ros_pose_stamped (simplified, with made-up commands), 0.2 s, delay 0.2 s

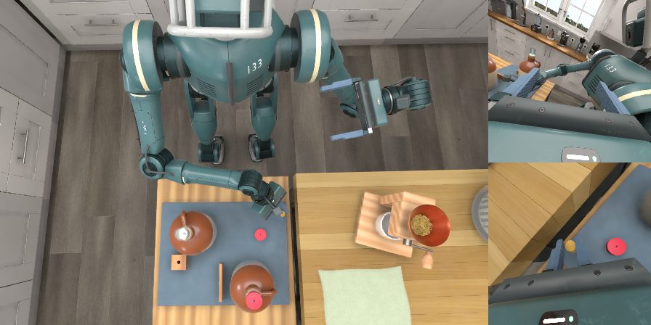R 469 140 87, 43 50 -75, 75 -66 -1, 21. L 249 237 425, 12 -99 -7, -98 -13 18, 110. Base. Camera 502 5 1111, -21 2 -98, 7 100 0
right_pose: {position: {x: 0.4690, y: 0.1401, z: 0.0870}, orientation: {x: -0.854, y: -0.383, z: -0.319, w: 0.147}}
right_gripper: {position: 0.0210}
left_pose: {position: {x: 0.2493, y: 0.2373, z: 0.4252}, orientation: {x: 0.589, y: -0.433, z: 0.468, w: 0.496}}
left_gripper: {position: 0.1100}
base: {forward: 0.0000, left: 0.0000, turn_left: 0.000}

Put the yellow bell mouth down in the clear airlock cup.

right_pose: {position: {x: 0.4756, y: 0.0876, z: 0.1672}, orientation: {x: -0.879, y: -0.325, z: -0.327, w: 0.122}}
right_gripper: {position: 0.0172}
left_pose: {position: {x: 0.2493, y: 0.2372, z: 0.4252}, orientation: {x: 0.589, y: -0.433, z: 0.468, w: 0.496}}
base: {forward: -0.0001, left: 0.0000, turn_left: 0.000}
